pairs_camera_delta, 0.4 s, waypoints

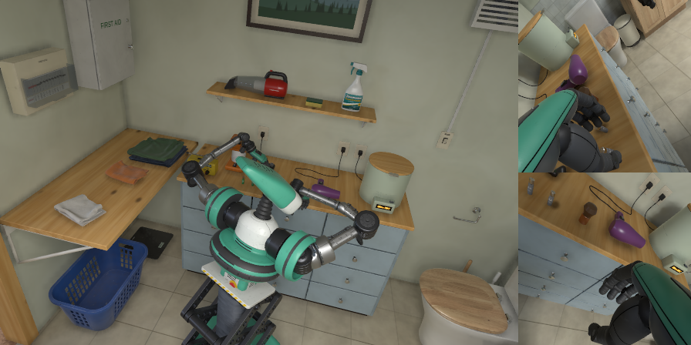R 174 181 1697, -10 85 52, 47 -42 77, 43, tips 14 18 124, 21 76 126, 4 76 125, -13 77 122, -28 79 109. L -3 0 1929, -10 84 53, -98 -18 10, 44, tips 15 -18 125, 21 -76 125, 4 -76 125, -12 -77 121, -28 -78 109. Base. Camera 2011, 10 -85 -52

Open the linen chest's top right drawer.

R: position x=+0 y=-1 z=+2 rotation rx=+0.3 ry=+0.1 rz=-0.1 grip=-1 thumb thumb_x=+0 thumb_y=+0 thumb_z=+0 index index_x=+0 index_y=-1 index_z=+0 middle middle_x=+0 middle_y=+0 middle_z=+0 ring ring_x=+0 ring_y=-1 ring_z=+0 little little_x=+0 little_y=+0 little_z=+0 | L: position x=-1 y=+0 z=+1 rotation rx=-0.1 ry=+0.0 rz=-0.1 grip=-1 thumb thumb_x=+0 thumb_y=+0 thumb_z=+0 index index_x=+0 index_y=+0 index_z=+0 middle middle_x=+0 middle_y=+0 middle_z=+0 ring ring_x=+0 ring_y=+0 ring_z=+0 little little_x=+0 little_y=+0 little_z=+0 | base forward=-3 left=-4 turn_left=-1.0
